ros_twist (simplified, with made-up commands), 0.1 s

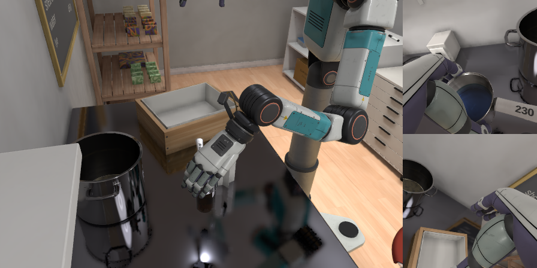R 447 58 510, 0 0 -100, 100 0 0, 93, tips 15 -10 122, 21 103 119, 4 105 123, -13 105 119, -28 101 98. L 489 462 208, 20 -23 -95, -76 -65 0, 72, tips 15 -4 123, 21 -95 121, 4 -88 123, -12 -93 119, -28 -92 103. Camera 546 1017 718, -8 -82 -57, -100 10 0

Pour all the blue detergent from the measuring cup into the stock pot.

right_twist: {linear: {x: 0.000, y: 0.000, z: 0.000}, angular: {x: 0.00, y: 0.00, z: 0.00}}
right_gripper: {position: 0.093}
right_thumb: {thumb_x: 0.000, thumb_y: 0.000, thumb_z: 0.000}
right_index: {index_x: 0.000, index_y: 0.000, index_z: 0.000}
right_middle: {middle_x: 0.000, middle_y: 0.000, middle_z: 0.000}
right_ring: {ring_x: 0.000, ring_y: 0.000, ring_z: 0.000}
right_little: {little_x: 0.000, little_y: 0.000, little_z: 0.000}
left_twist: {linear: {x: 0.207, y: -0.118, z: 0.064}, angular: {x: 0.02, y: -0.02, z: -0.34}}
left_gripper: {position: 0.058}
left_thumb: {thumb_x: 0.000, thumb_y: 0.000, thumb_z: 0.000}
left_index: {index_x: 0.000, index_y: 0.000, index_z: 0.000}
left_middle: {middle_x: 0.000, middle_y: 0.000, middle_z: 0.000}
left_ring: {ring_x: 0.000, ring_y: 0.000, ring_z: 0.000}
left_little: {little_x: 0.000, little_y: 0.000, little_z: 0.000}
